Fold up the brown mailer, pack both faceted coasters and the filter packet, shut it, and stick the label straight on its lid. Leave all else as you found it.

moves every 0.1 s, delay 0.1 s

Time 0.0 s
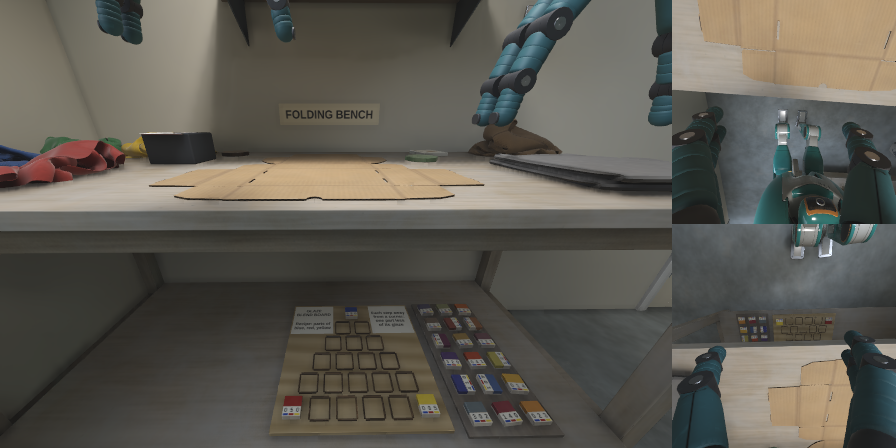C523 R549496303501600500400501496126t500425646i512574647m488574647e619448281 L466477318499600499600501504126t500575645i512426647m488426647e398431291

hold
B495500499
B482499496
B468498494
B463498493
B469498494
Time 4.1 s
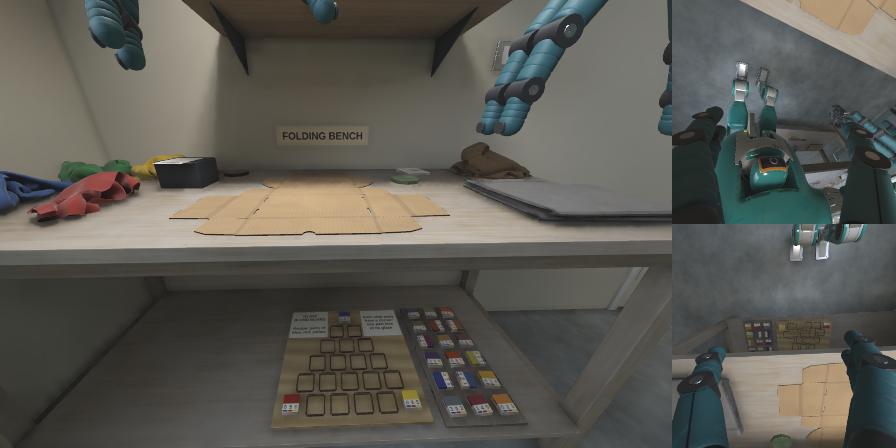C523 R549498301501600501400501496126t500425646i512574647m488574647e616462280 L481480302544584469584474548126t500575645i512426647m488426647e393452287

L521483487473476482500e484507489
L520478493469474482500e483508488
L517473500465472482500e482508486
L514468509462470482500e481508484
L509466520458468482500e481508483
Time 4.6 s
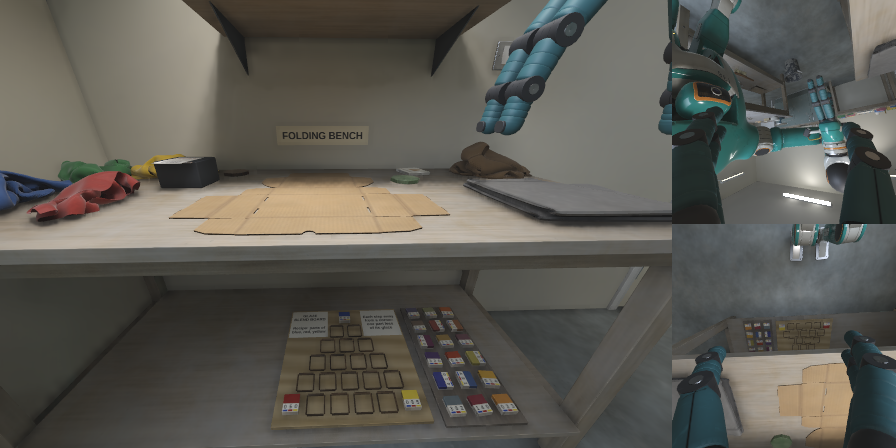C523 R549497301501600501400501496126t500425646i512574647m488574647e616462280 L491467301581545463545493589126t500575645i512426647m488426647e384456280

L502468532455466482500e482506482
L495470542455466482500e483506482
L492472549460468482500e487503485
L492475553467470483500
L491476555474471484500
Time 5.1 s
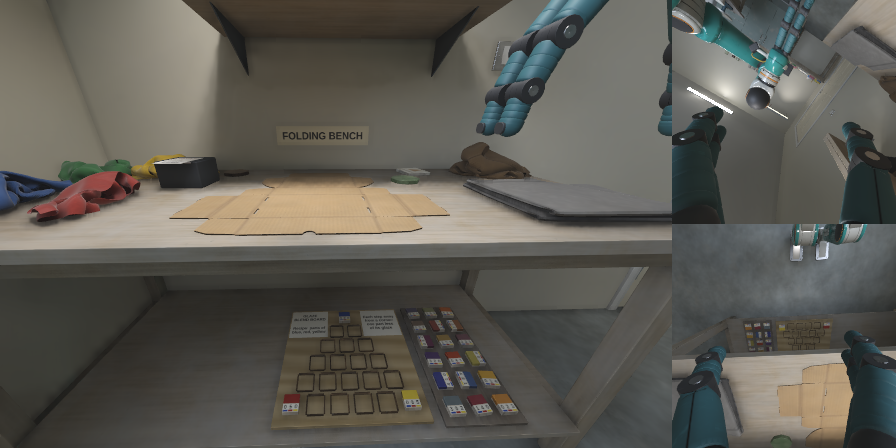C523 R549498301501600501400501496126t500425646i512574647m488574647e616462280 L490450324600499504497557582126t500575645i512426647m488426647e376458272

L487483555477471485500
L481489554478472486500
L475496552477472488500
L470505549477472489500
L467511544477472490500e498501498
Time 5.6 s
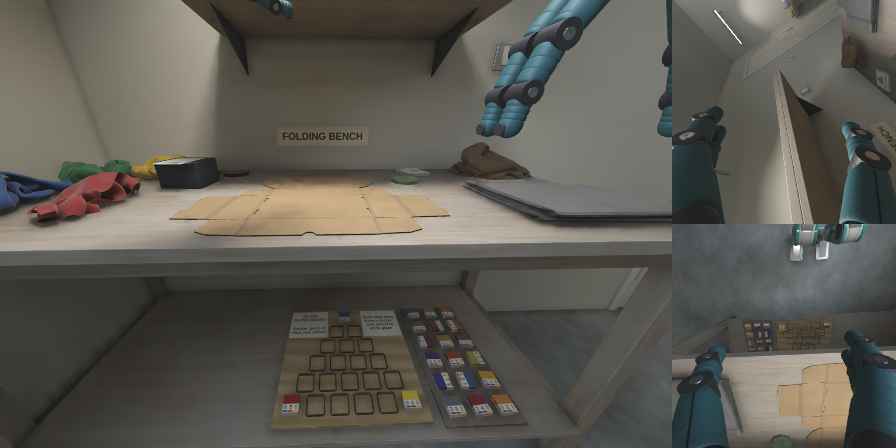C523 R549498301501600501400501496126t500425646i512574647m488574647e616462280 L478446354582490556481588544126t500575645i512426647m488426647e375459271

L466517538477474492500e499501499
L467521532478475494500
L466523525479476495500
L467529519479477496500
L467530513479478497500e501500501
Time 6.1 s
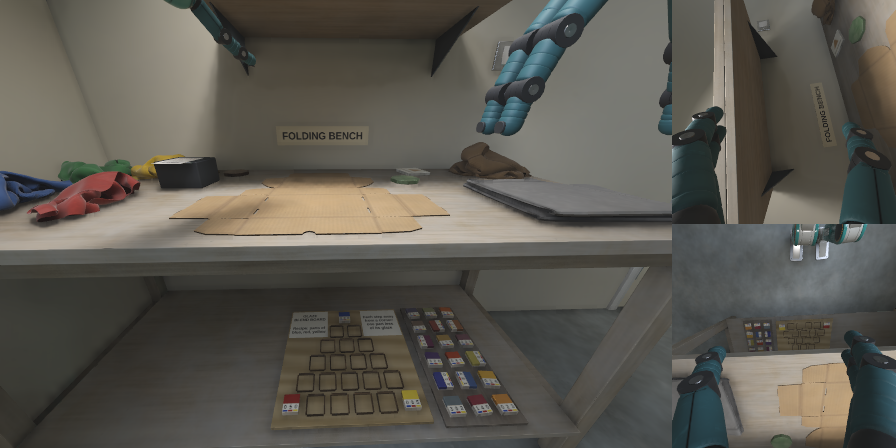C523 R549497301501600501400501496126t500425646i512574647m488574647e616462281 L459458371549512587483598496126t500575645i512426647m488426647e375458271

L469531507480480498500e500503501
L470531501481482499500e501500501
L472531497482483500500e501500501
L475525493484484501500e501499501
L478528490484486501500e502500502
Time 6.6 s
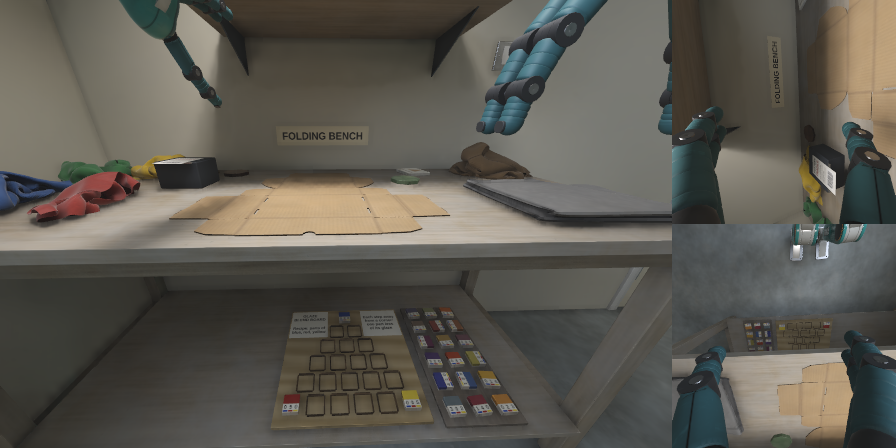C523 R549498301501600501400501496126t500425646i512574647m488574647e616462281 L441476370517545588493589456126t500575645i512426647m488426647e375459271

L480523489485488501500e501499501
L483519489487490501500e501499501
L485517489489491502500e500502501
L488513489490492502500
L490511491492494501500
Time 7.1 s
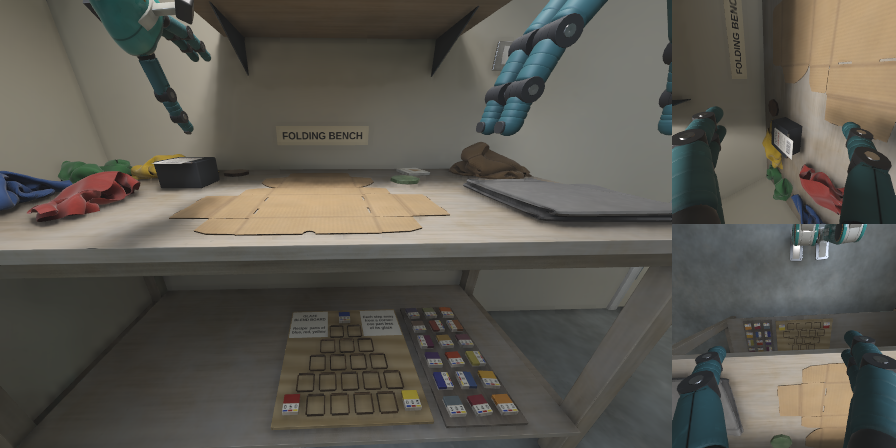C523 R549497301501600501400501496126t500425646i512574647m488574647e616462281 L433485364501563578501578437126t500575645i512426647m488426647e375459271

L493508493494496501500
L494507494496497501500
L497503497498498501500
hold
hold
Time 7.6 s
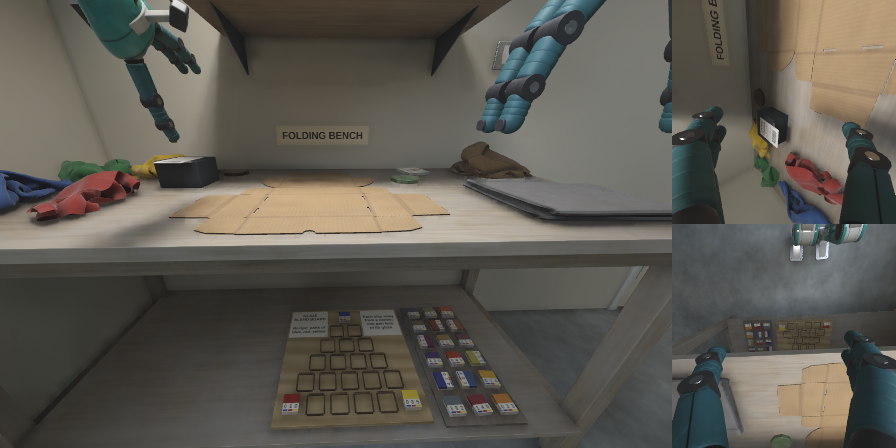C523 R549497301501600501400501496126t500425646i512574647m488574647e616462281 L431488362497567574502574433126t500575645i512426647m488426647e375458271

hold
R500500504500502501500t500501500i500499500m500499500 L500501504t500499500i500501500m500501500
R498502527505512505500t500509500i500491500m500491500e504492495 L500510523t500491500i500509500m500509500
R496504552509522510500t500512500i500488500m500488500e504493495 L500521543t500488500i500512500m500512500
R495505564512527513500t500511500i500489500m500489500 L499528554t500489500i500511500m500511500
R494507566512529514500t500505502i500497501m500497501 L498529556t500495502i500504501m500504501
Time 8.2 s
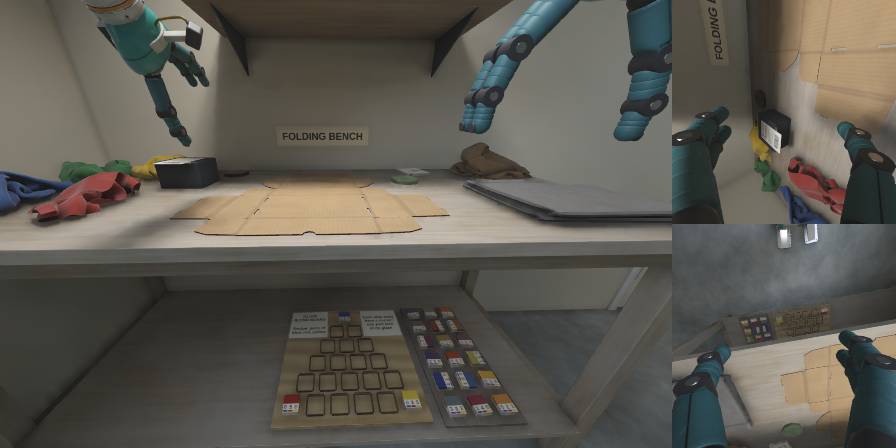C523 R548499316492599510402491517111t500435646i512563647m488563647e617462280 L431494374497567574502574433112t500565646i512436647m488436647e382464279

R494506565513529514500t500497500i500499500m500499500 L498528555500500499500t500502500i500502500m500502500
R494506565513529513500t500499499i500499499m500499499e489520511 L499525550t500501499
R493506565513529513500t500501498i500498499m500498499 L499516532t500499498
R493506565513529513500t500503500i500499500m500499500 Lt500496500i500502500m500502500
R493506565513529513500t500516501i500489501m500489501 Lt500483502i500513501m500513501
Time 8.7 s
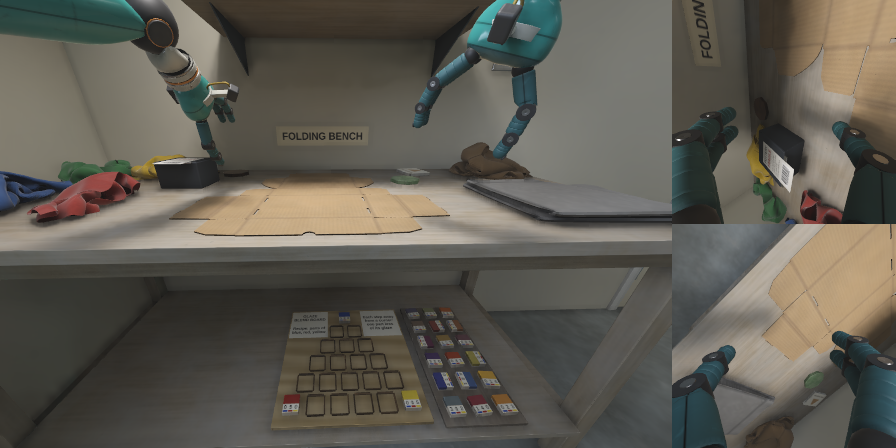C523 R544502351482590539429461558105t500437646i512560647m488560647e610471286 L430506397498567574503574433106t500563645i512440647m488440647e394471289

R492507565513529513500t500501500i500499500m500499500 Lt500495501i500503500m500503500
R492507565513529513500t500507500i500495500m500495500 Lt500503499i500497499m500497499
R492506565513529513500t500494499i500505499m500505499 L500501501
R492506565513529513500
R492506561513527512500t500495499 L500500500
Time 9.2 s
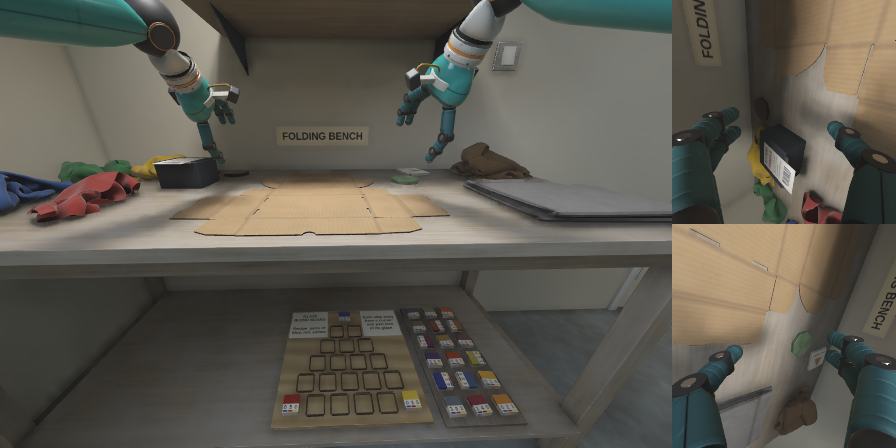C523 R541505386490575565477434572096t500443646i512556647m488556647e593480296 L430506397498567574503574433102t500560646i512441647m488441647e394471289

R494504538509517508500
R497502514
Ri500501500m500501500
hold
R499503501 L500503501
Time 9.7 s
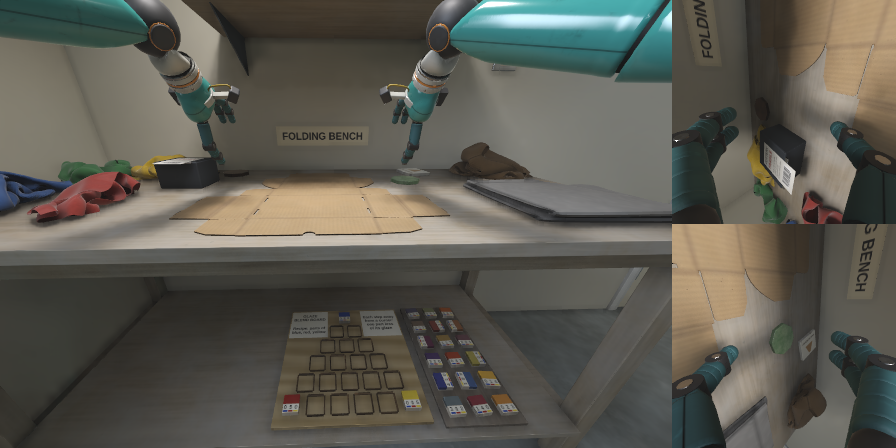C523 R539506400497567574497426567103t500439645i512560647m488560647e585482300 L430506397498567574503574433104t500561645i512440646m488440646e394471289

R500515509 L499515508
R502529517e489507503 L498529516
R502537522e484509504 L498536520
R502534521e482509504 L498535519
R501526512 L498526511
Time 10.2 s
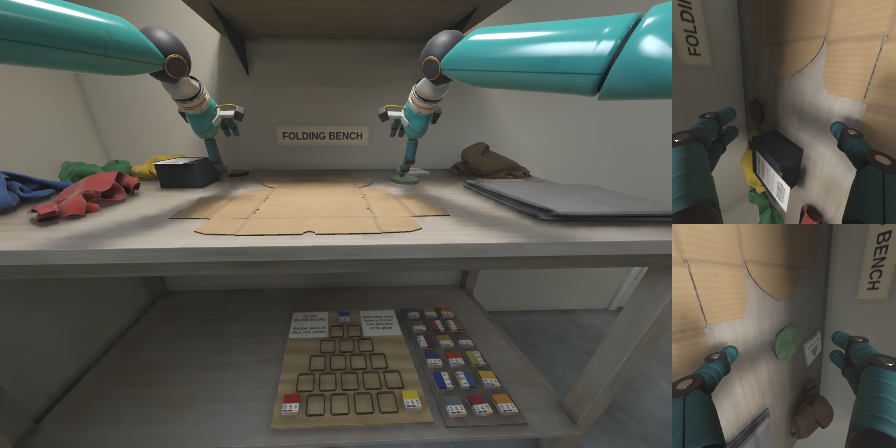C523 R540518407497567574497426567103t500439645i512560647m488560647e579485301 L429517404498567574503574433104t500561645i512440646m488440646e401477292

R501518503 L499518503
R500515500 L500513500
R498514498 L502514499
R492509491 L508509492
R487506483t500498500 L515505484
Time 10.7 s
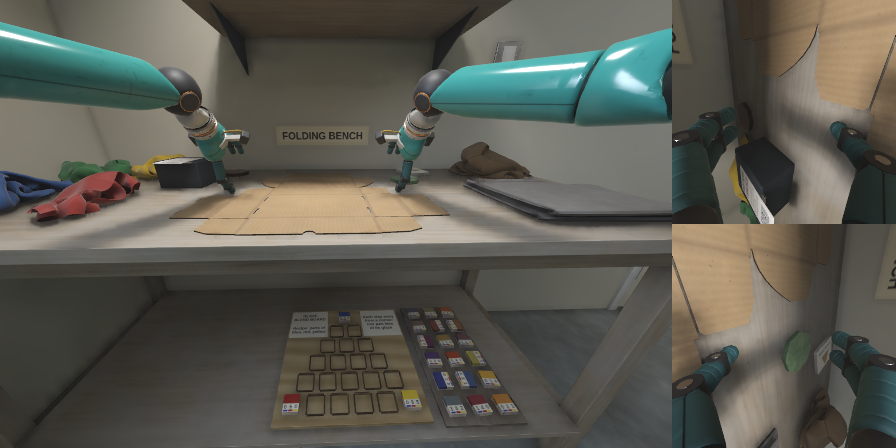C523 R540526409497567574497426567100t500442646i512560647m488560647e578489300 L429526405498567574502574433101t500559646i512440646m488440646e403481292

R490504475t500494500 L512503475e482500490
R496503468500501500500t500492499 L506503468t500506499e475499486
R501503464t500490499 L501502465t500507499
R502504463t500489498 L501503464t500508499
R502504464t500488498 L500502464t500509499
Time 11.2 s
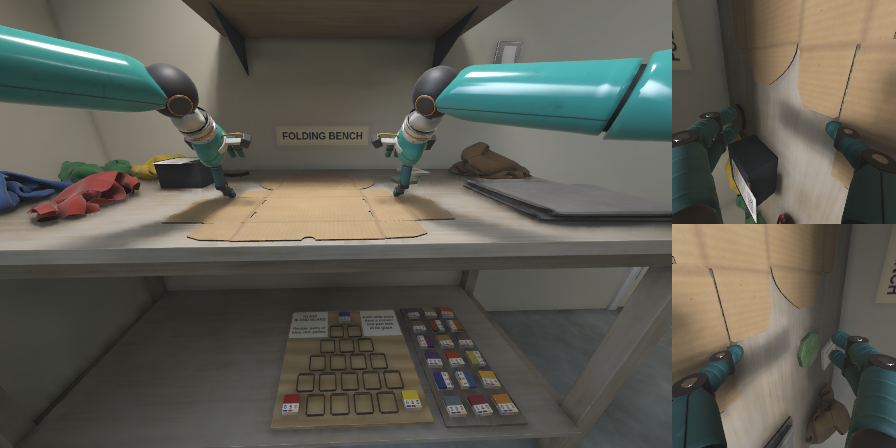C523 R536526394497566575497425566097t500445646i512560647m488560647e589494295 L434526391498567575502575434099t500557646i512440646m488440646e391481285

R502504465t500487498e522504487 L500503464499500501500t500509498
R502504464t500486497 L500503464t500510498
R502504463t500485497 L501503464
R502505463t500485497 L501503464t500511498e483496484
R502505466t500485497 L500504466e485496485
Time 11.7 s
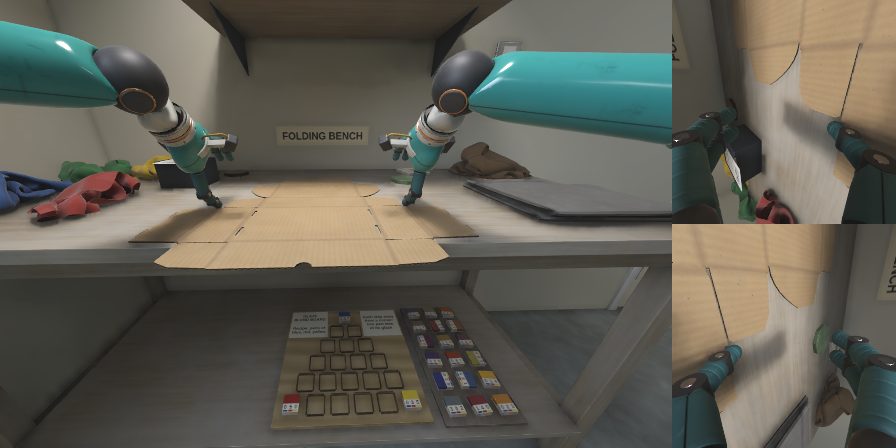C523 R537526373497566575498425566100t500443646i512560647m488560647e599496288 L434526370498567575502575433101t500558646i512440646m488440646e381480276

R502505478t500484496 L500504478t500511498e490498490
R501506490t500484496 L500504490t500511498
Rt500484496
Rt500483496 Lt500512497
R501504499t500494498i500496500m500496500 L500502498t500516496i500496500m500496500
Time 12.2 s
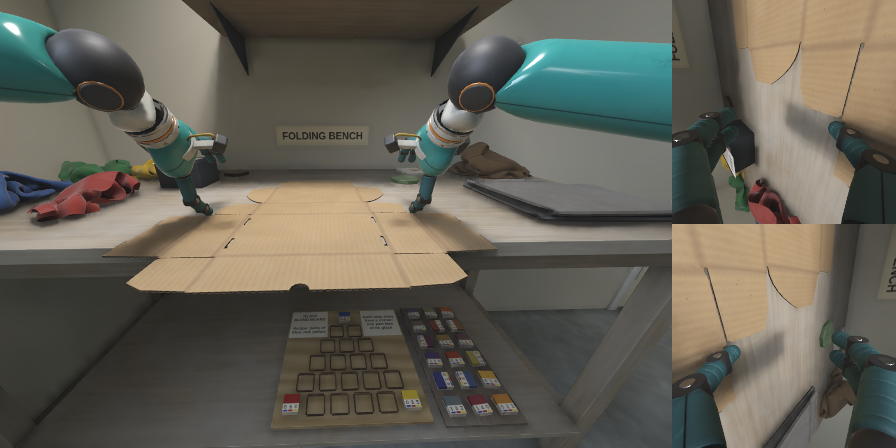C523 R537525368497566575498425566101t500442646i512560647m488560647e601496286 L434526365498567575502575433102t500559646i512440646m488440646e378479274

R500492503499498500500t500507499i500488500m500488500 L504491496499504504500t500521495i500490500m500490500
R500479507501496500500t500509500i500488500m500488500 L510481493500508510500t500521495
R501479511504489501500t500511500i500488500m500488500 L518485484500514516500
R500491511506482501500t500507500i500488500m500488500 L525497474500520521500t500500501
R501500511507479501500t500505500i500495500m500495500e520492487 L528504469500522524500t500493503
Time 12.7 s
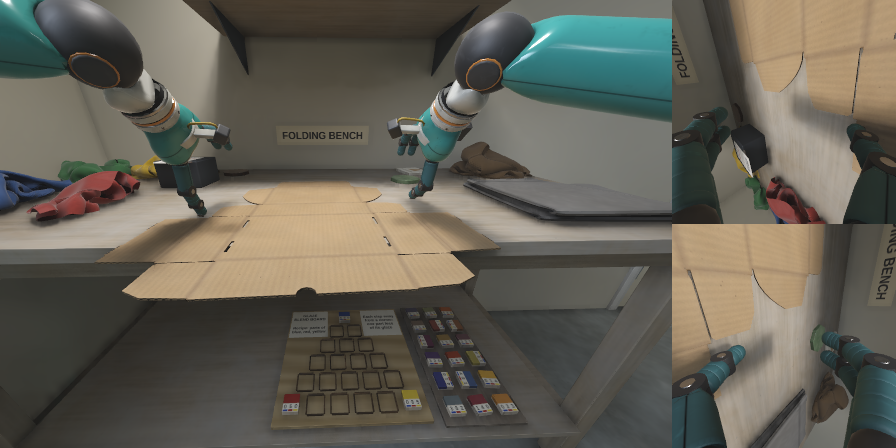C523 R537520371488564576490423563078t500450645i512546647m488546647e605493285 L440521360498567575479573435126t500580641i512430646m488430646e379475275

R500500512508478502500t500505500i500495500m500495500e519490488 L528506468500522525500t500491504
R501500512508478502500t500507500i500496500m500496500 L528506469500522524500
R500500512508478502500t500499500i500497500m500497500 L527506469500522524500e511495512
R499499512507479502500t500511499i500488499m500488499 L526505471500521523500
R499499511507480501500t500502500i500498500m500498500 L525505472499520522500
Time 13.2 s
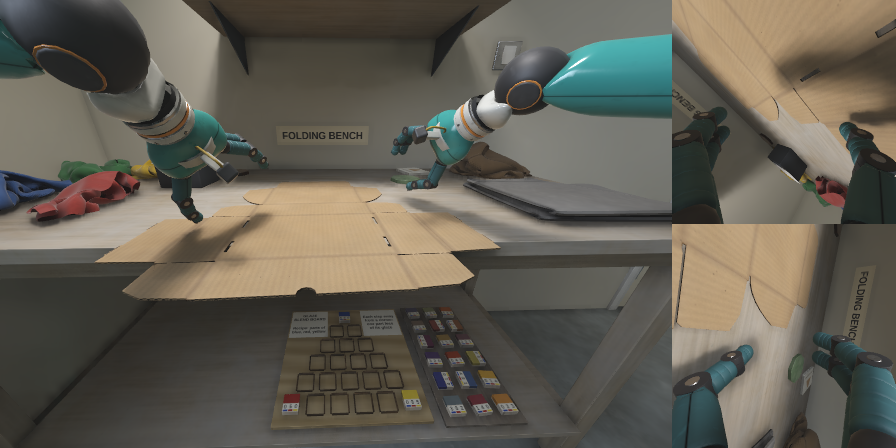C523 R536519377456553572470415544065t500456645i512539647m488539647e612487281 L455523343499565576426551456124t500571645i512430646m488430646e384473281

R500499510507482501500t500515498i500491499m500491499 L522505475499518519500
R501500509506485501500t500500501i500504500m500504500 L519505478500515516500
R500500508505486501500 L517505480500514515500
R498500508505484501500t500495501e486527503 L520505479500514516500
R498500510506482501500e476538505 L527507477500515517500
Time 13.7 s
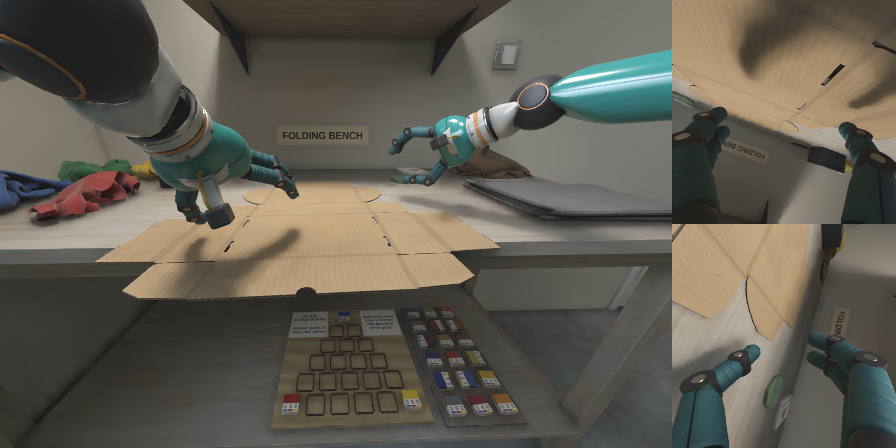C523 R535519383433545560461411523057t500462646i512536646m488536646e609488283 L467526329501565576403519485124t500571645i512430646m488430646e393474288

R499501511507479502500e469531511 L537511476499512514500
R499501512508478502500 L547517480499506507500
R497504509507482501500 L543519486e550522517
R494512504504491500500 L524515493
R493518501502497500500 L506511498
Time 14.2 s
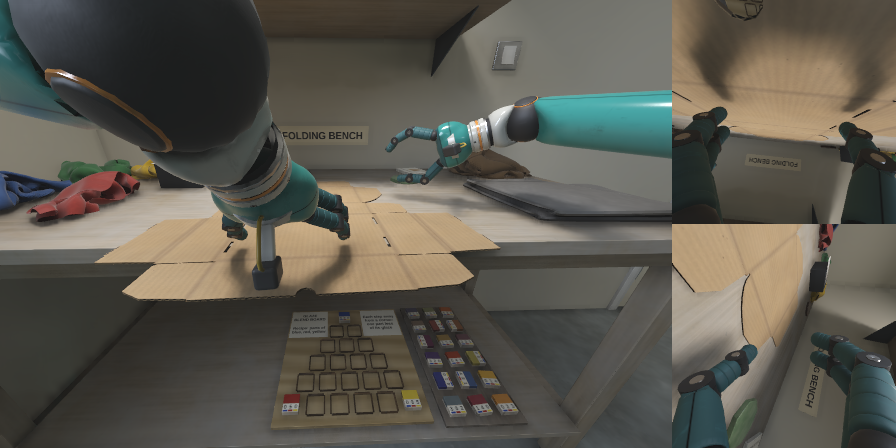C523 R534521387416538540459409501059t500461646i512537646m488537646e593497290 L486534320501566575400506496124t500571645i512430646m488430646e415482297

R493521500 L499511499
R494517500 L499509500
R497510500 Lt500499500
hold
hold
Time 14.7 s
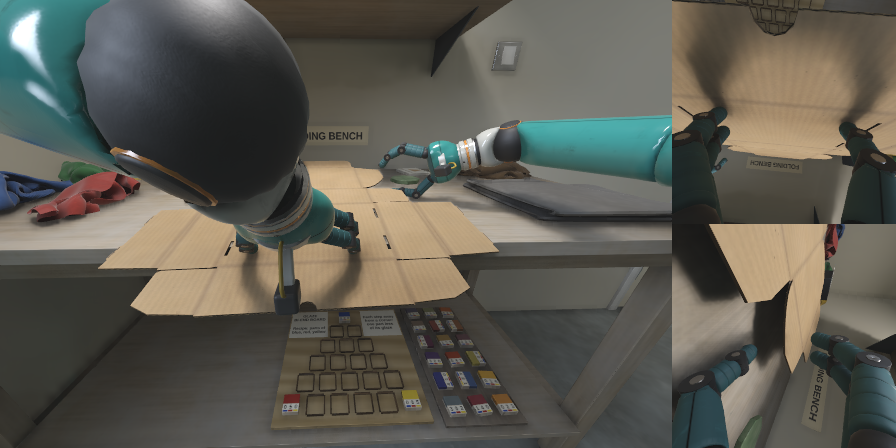C523 R531528387416537540459409500059t500461646i512537646m488537646e590500291 L486537320500566575400505496124t500571645i512430646m488430646e415484297

Lt500499501
L500502500
Lt500499501
R494500500
R482500499
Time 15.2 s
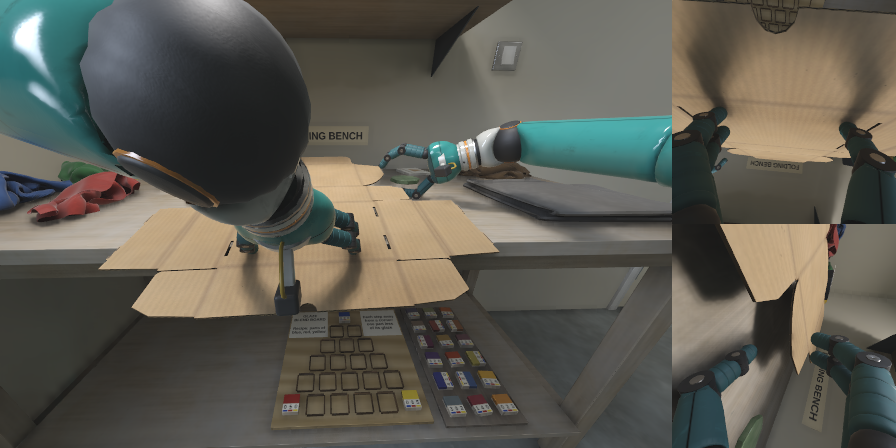C523 R531528387416537540459409500059t500461646i512537646m488537646e590500291 L486537320500566575400505496124t500571646i512430646m488430646e415484297

R471500499 Lt500498500
R467500499
R470499499501500501500
R475498498503498503500 Lt500498501
R482496496507495507500
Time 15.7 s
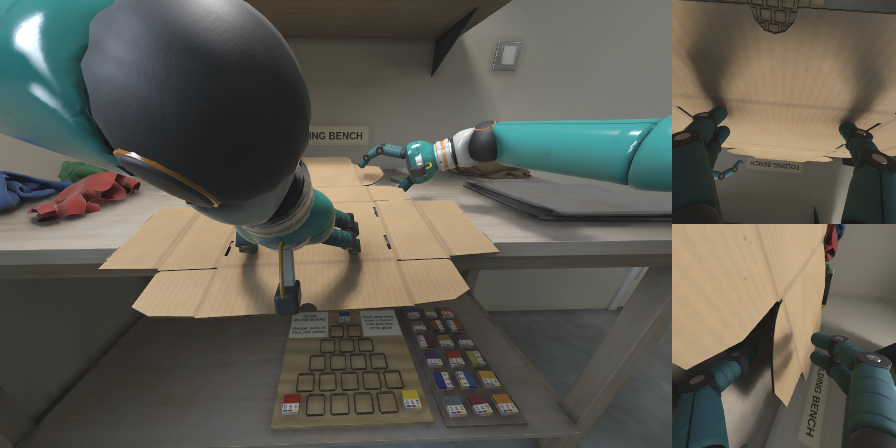C523 R517527387416536540460408499059t500461646i512537646m488537646e585503292 L486537320500566575400505496124t500571645i512430646m488430646e416483297

R491493493513492512500
R498494493514492513500 L499498504500501498500t500497501
R501496497 L499490513
R500498500502499502500 L498486524500501498500
R500499500 L498490532500502499500t500500499
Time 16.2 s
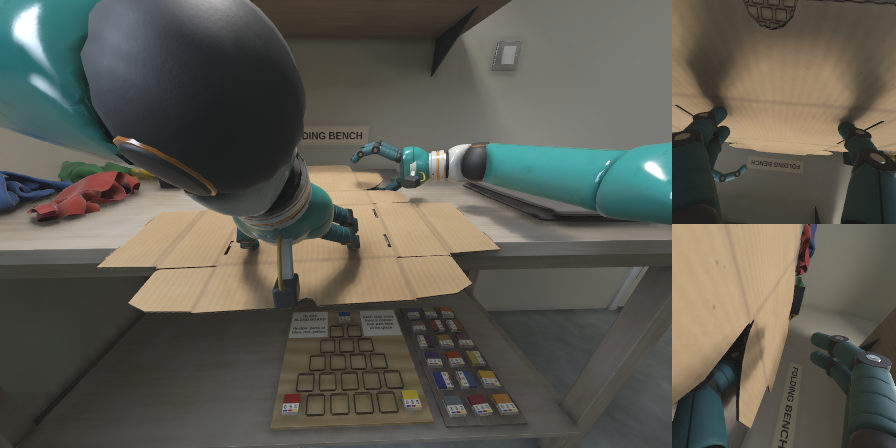C523 R513524384408516535476405480059t500461646i512537646m488537646e580508291 L486534324502566575400506497122t500569646i512430646m488430646e413480297

L499498529500503500500t500501499
L499506516t500502499
L500510504e500501500
L500512499t500501500
L500511499
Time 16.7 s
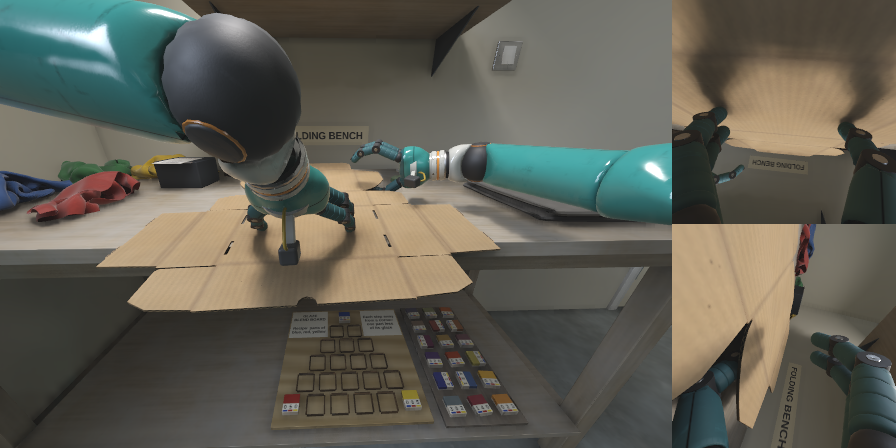C523 R513524384408516535476405480060t500460646i512537646m488537646e579508291 L486535333503565576400505500123t500571645i512430646m488430646e411479297

Rt500501499 L499510499t500500501
hold
Rt500503499
hold
R499496498503497499500t500504500
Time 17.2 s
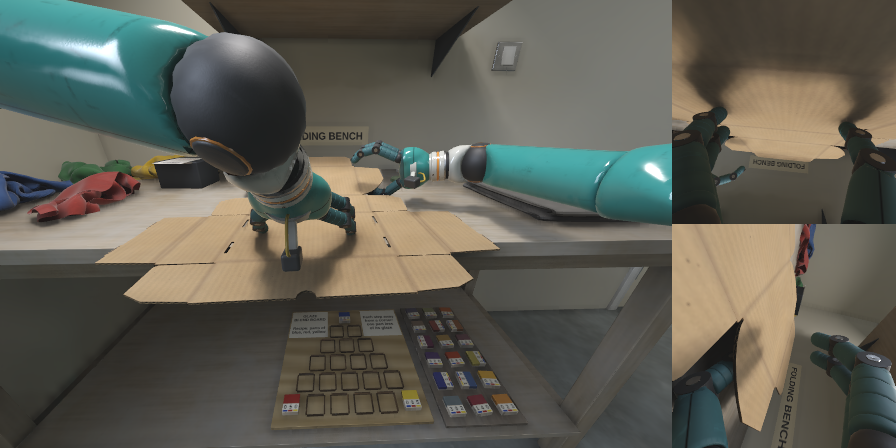C523 R513524384408516535476405480061t500459645i512537646m488537646e579508291 L486535333503565576400505500123t500571646i512430646m488430646e412479297

R498489492509491498500t500504500e502491505
R498482485515486497500t500505500
R499478479520483496500 Lt500499500
R501478474523482496500 L498509499
R503480471523481496500t500505500
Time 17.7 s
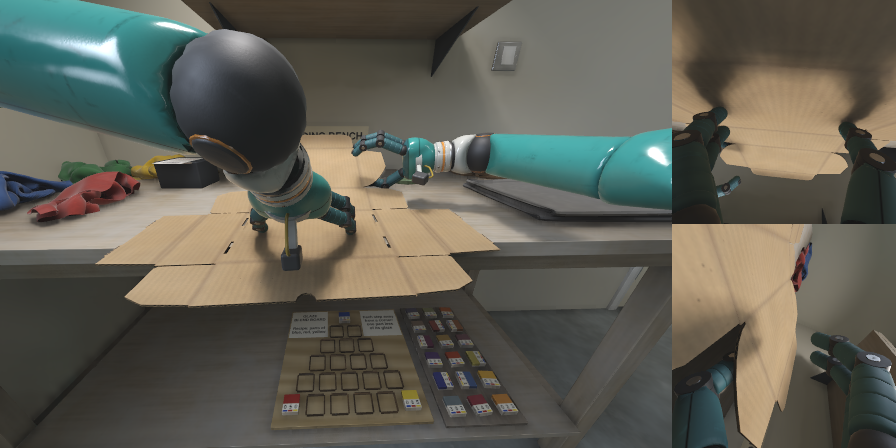C523 R513517377403514519478415453061t500459645i512537646m488537646e581504293 L486535333503565576400505500123t500571645i512430646m488430646e412479297

R504483468522481496500t500506500 Li500500501
R505485467520481496500
R505490466518482496500 Li500501501
R505493466517483497500e514497495
R506498466517485497500
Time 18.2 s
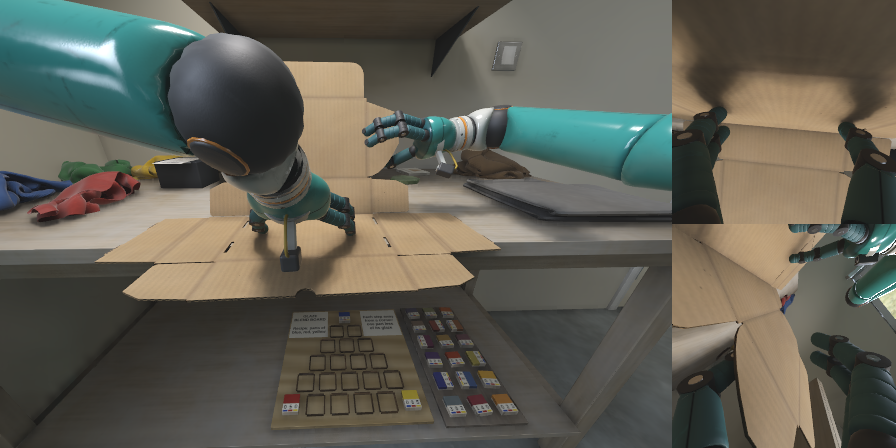C523 R516509357403520489497443418058t500461645i512537646m488537646e588503291 L486535333503565576400505500123t500570645i512430647m488430646e411479296

R506503466517486497500t500504500
R506508466517488497500
R506513468518490498500t500503500
R505518470520491499500 Lt500500501i500502500
R505522472521491500500t500502500
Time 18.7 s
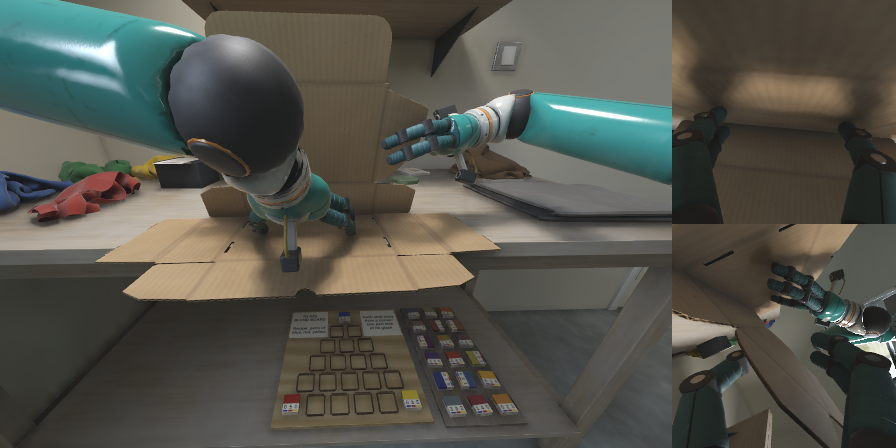C523 R518513340407530478513470405057t500463646i512537646m488537646e596508283 L486535333503565576400505500123t500570645i512430647m488430646e411479296

R503516484513495500500t500501500
R500497505496501500500
R496483522483506499500t500500499
R494480529479508500500t500499499e487482521 Lt500499500
R495484531480509501500
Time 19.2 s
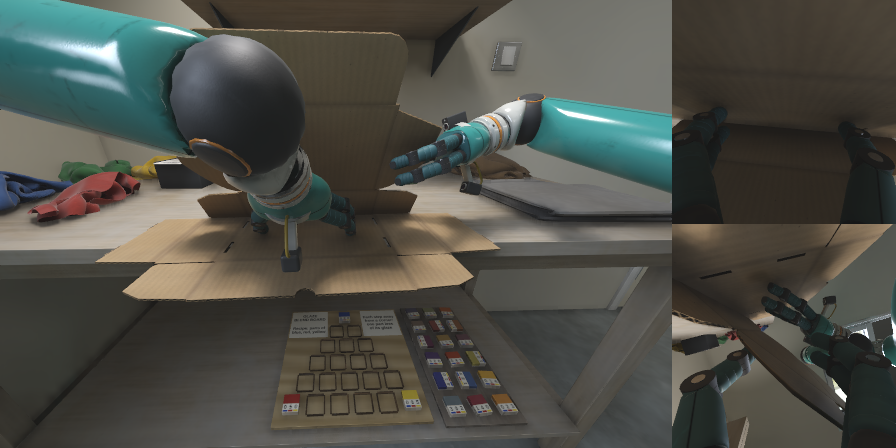C523 R518513340407530477514471405057t500463645i512537646m488537646e595506285 L486535333503565576400505500123t500571646i512430646m488430646e412479297

R495489533481510502500t500499500
R494494533482511503500
R494498534484513503500 Lt500499500
R495502531486513503500 Li500502501
R496504524489511502500
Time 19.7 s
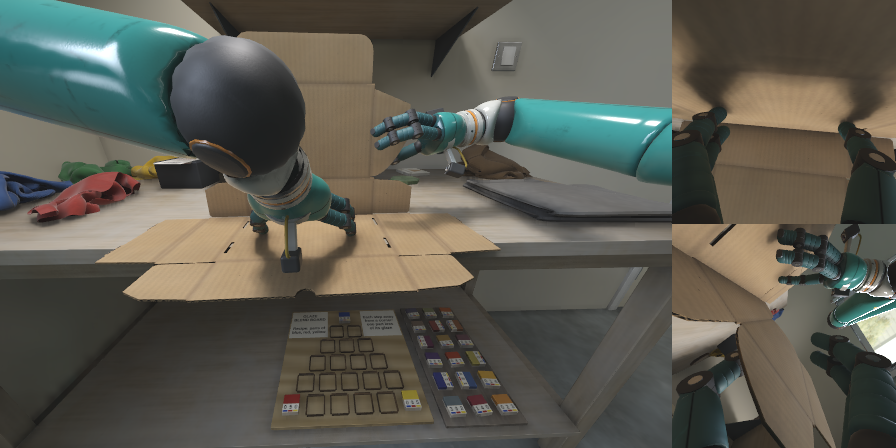C523 R516509358403520489497442419059t500461645i512537646m488537646e586502292 L486536333503565576400505500123t500571646i512430646m488430646e412479296

R496505519491510502500t500500501
R497505517491509501500 Li500503501
R498506515491509501500
R497506515491509502500
R497508515491509502500
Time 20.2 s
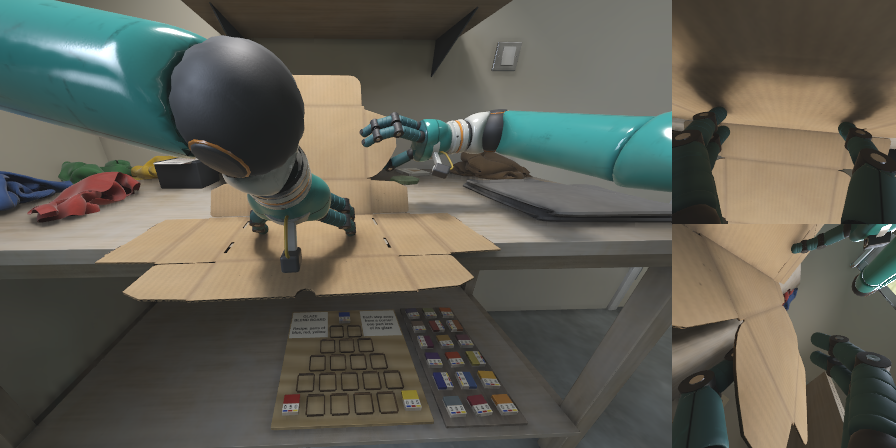C523 R514511367401516503486428432059t500461646i512537646m488537646e583503292 L486536333503565576400505500123t500571645i512430646m488430646e412479296

R497509515491509502500t500500499
R498508512493507501500 Li500503501
R499504506496504501500
R500501502
hold
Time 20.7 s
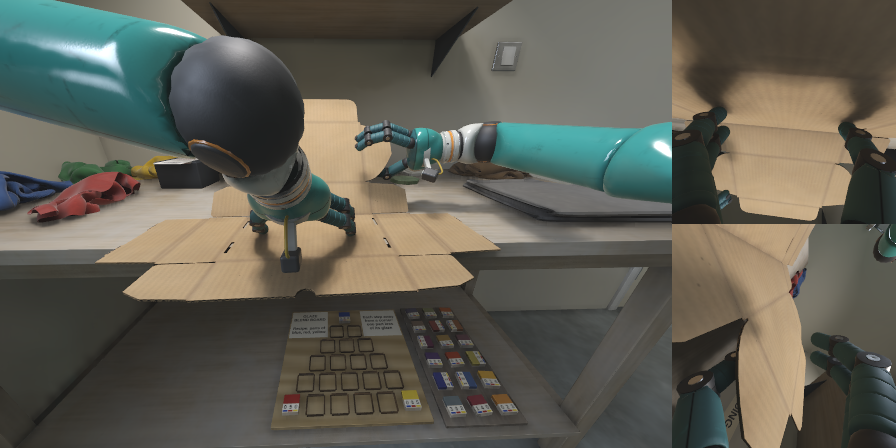C523 R513514373402514513481420443059t500461645i512537646m488537646e581505292 L486536333503565576400505500123t500571645i512430646m488430646e412479296

Li500504501
hold
hold
R499501501
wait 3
R527501507495506493500t500505500i500495500m500495500e523491496 L500499497499497499500
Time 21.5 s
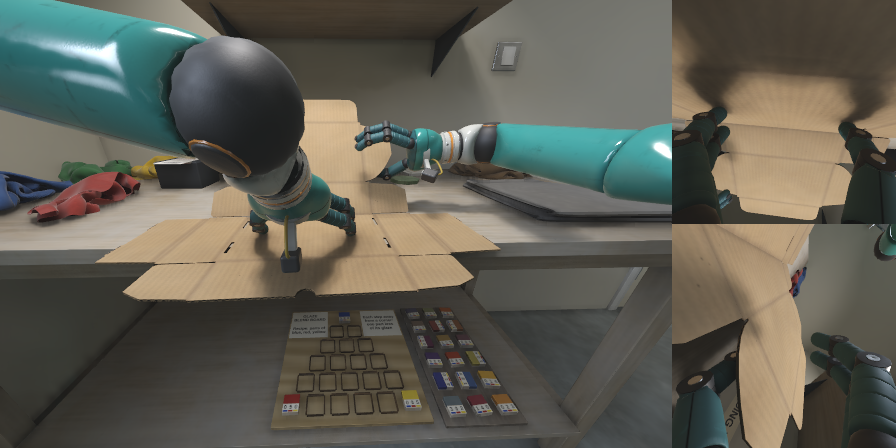C523 R513514373402514513481420443059t500461645i512537646m488537646e581505292 L486536333503565576400505500123t500571645i512430646m488430646e412479296

R553501510490512486500e543484490 L502493497497496499500
R560498502487513481500t500505500e550476486 L503490503488497499500
R550495488485509479500t500503500 L501492510479499500500t500501500i500499500
R541492468483506481500t500512498i500491499m500491499 L499494513474499500500i500497499
R533493450483504485500t500504500i500497500m500497500 L499497513473500500500
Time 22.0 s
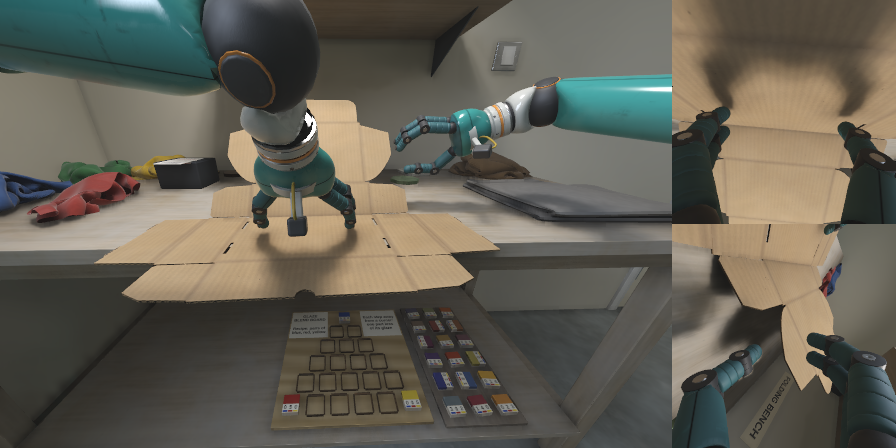C523 R539513369415548522447422468045t500469645i512531646m488531646e606493284 L486533336500583556400504494122t500571646i512432647m488430646e412473297

R525495440484504488500t500498501i500500501m500500501e549475463 L501495513473500500500
R518498438484506490500i500503501m500503501e543473461 L500496513473500500500
R509503435485509492500e538471458 L500498513473500499500
R501506434487510494500t500499500e533469456 L499500513473501498500
R494513434488511498500e527470457 L500503512473501498500
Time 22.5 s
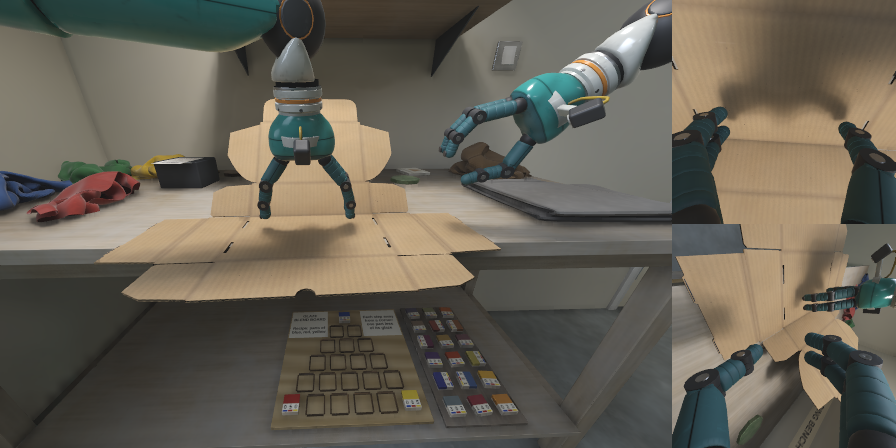C523 R547515332429569518430428501046t500467646i512531647m488531647e628477262 L486531342502600505400502493123t500571646i512431646m488430646e420470300

R490517438489512501500e520471461 L500503512475500498500
R489519448491510504500e514476468 L499504510478500498500
R489517459494508505500 L499503509482500498500
R488518465495508505500 L499504508484500498500
R482519470497508506500 L499504506490500499500
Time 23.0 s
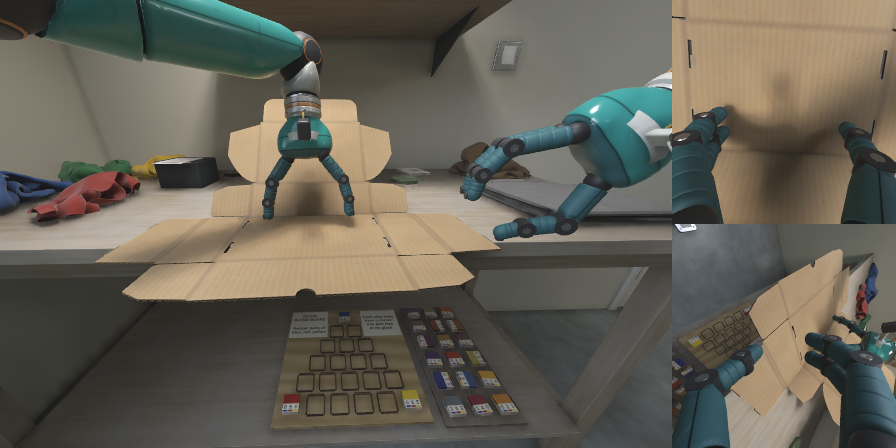C523 R542523309429567521437425521046t500468646i512531647m488531647e635465247 L486533346505596471400503492123t500571646i512430646m488430646e440472302

R475523475498507508500 L499508502496500500500
R470524478498506510500 L499510501
R466524482499506510500 L499510501
R464523487500506510500e492568494 L499509500
R464522491500506510500e486580485 L499511500t500499500
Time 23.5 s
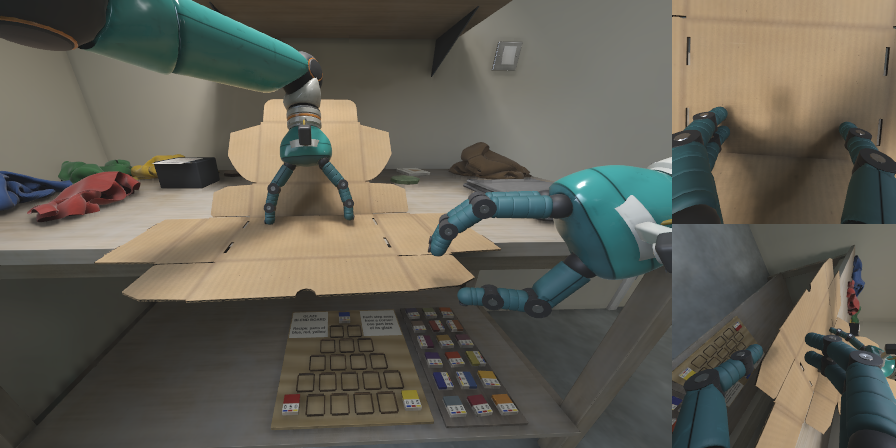C523 R523536297420552530456415530046t500468646i512531647m488531647e634484246 L486536347505595468400502492124t500572645i512430646m488430646e444474302

R477516496500505507500 L499511500
R491507500
R499502501 Lt500498501
hold
R499500502 Lt500497501
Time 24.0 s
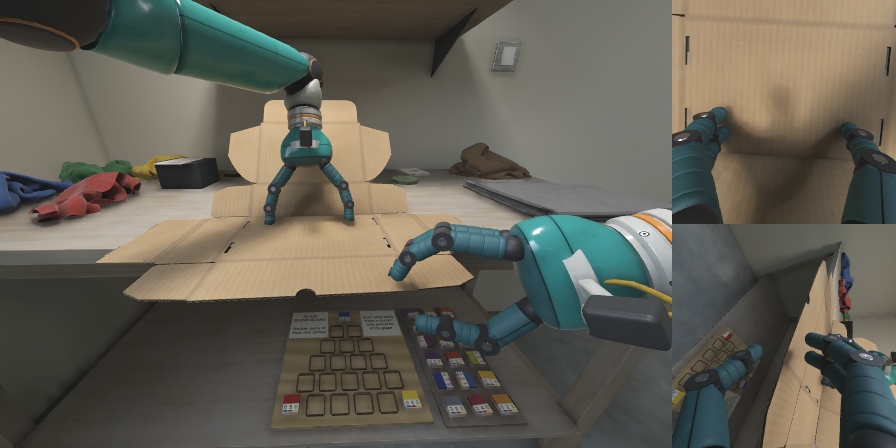C523 R519538296419549532461414531046t500468646i512531647m488531647e630499242 L486536347505595468400502492125t500572645i512430646m488430646e444474302

R492500506500501501500 Lm500500501
R482501511500502503500
R477501514500503504500 Lt500496501m500501501
R475502515500504504500
R475501515500504504500 Lt500496502
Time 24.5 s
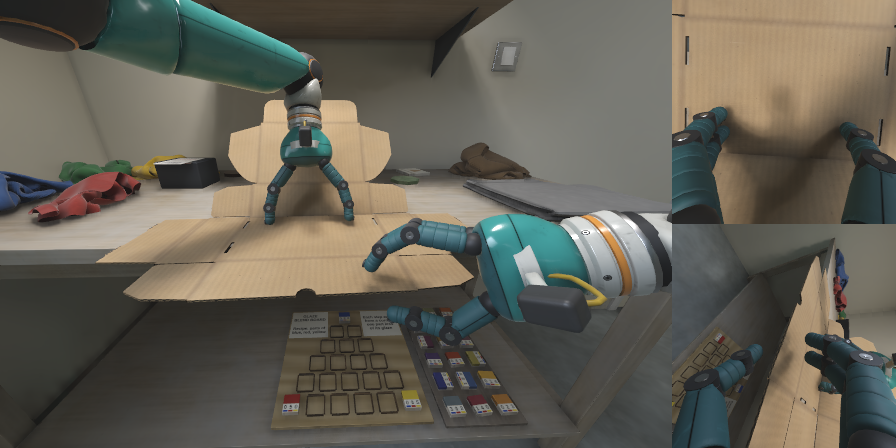C523 R510539302418544536466411532046t500468646i512531647m488531647e622512245 L486536347505595468400503492124t500572645i512430646m488430647e444474302

R476500514500504504500
R484491508500502502500
R494479501500500499500 Lt500495502
R498472500499497495500
R497470504498494491500
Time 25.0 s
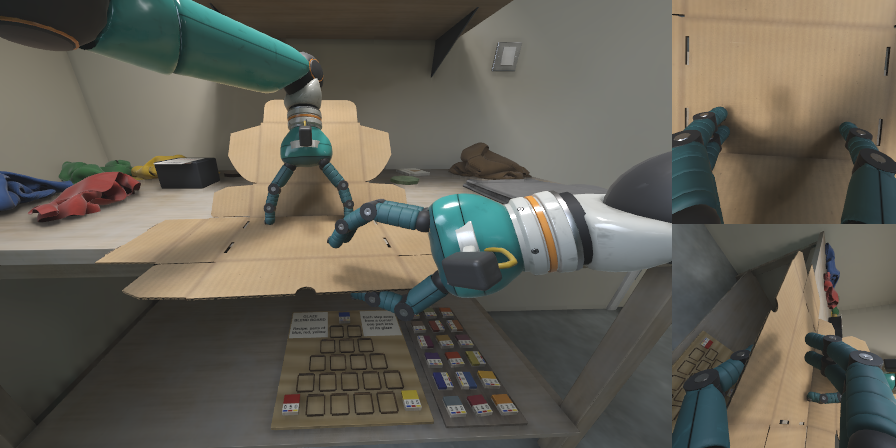C523 R503530305419546536465412533048t500466646i512531647m488531647e616518250 L486535347504595468400502492124t500572645i512430646m488430647e444474302

R494470511498491488500
R493472517499490486500
R493477523501490484500t500504500 Lt500494502
R492481528503490484500t500505499 Lm500502501
R492488531505488485500
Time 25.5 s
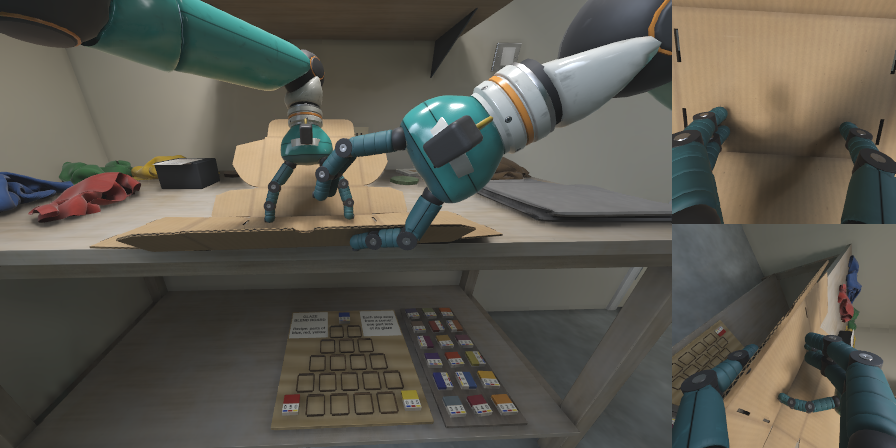C523 R500519312428565525441424526050t500463646i512531647m488531647e610502276 L486535347504595469400502492124t500572645i512430646m488430647e445473302

R492494533507487487500t500507499 Lt500494502
R493502533509488489500t500508499 Lt500493502
R494508532509489491500t500509499
R497507519503502493500 Lm500503501
R500501503496518494500
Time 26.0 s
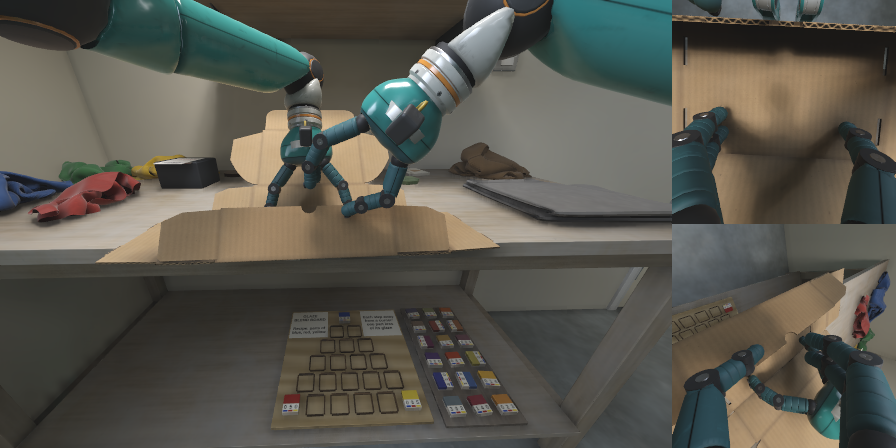C523 R497520325440576523424436513042t500472645i512531647m488531647e601494288 L486536347504595468400502492124t500571645i512430646m488429646e445474302

R501497493492528495500 Lm500504501
R501498491491530495500t500498501
R501500491491530495500t500497501
R502501492491531495500t500496501 Lm500505501
R503504492490531496500t500496501
